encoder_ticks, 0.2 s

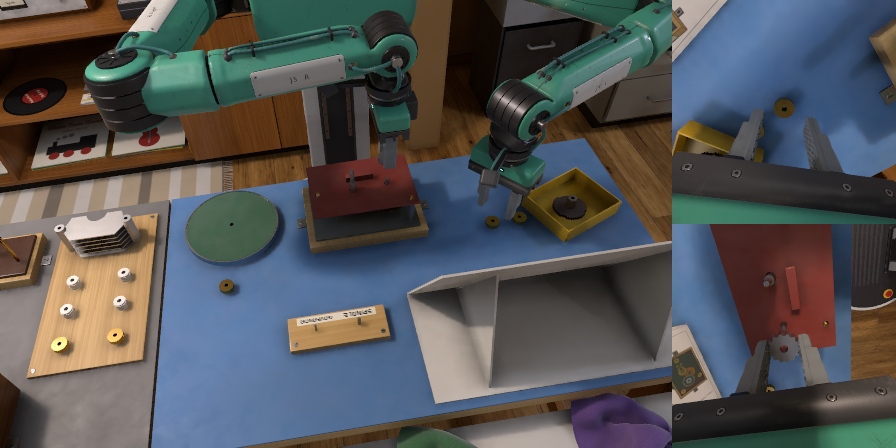R joints 96 13 -87 107 97 -93 3, 458 47 152, 0 -1 -100, -100 -2 0, 31. L joints 84 52 -88 115 85 -88 15, 521 232 54, 0 -1 -100, -75 -66 0, 44. Torso joints 584. Base. Camera 1145 -76 784, -65 2 -76, 12 99 -7
3138,2200,1057,3270,3148,993,2082,31,2998,2640,1045,3357,3012,1046,2214,44,584,0,0,2048

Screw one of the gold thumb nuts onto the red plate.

3122,2201,1045,3273,3129,1004,2084,0,2998,2640,1045,3357,3012,1046,2213,44,584,0,0,2048
